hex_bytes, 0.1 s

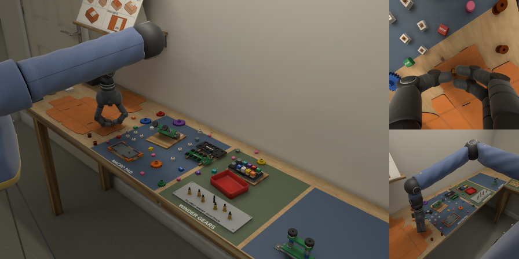R -365 879 1617, 0 100 0, -98 0 -19, 1, tips 0 -14 158, 15 11 160, -15 9 159. Base. Camera 1699, 1 49 87, 100 -1 0

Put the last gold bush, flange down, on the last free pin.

8047FE7C3800800800FFC800800800800800800800800800800800800
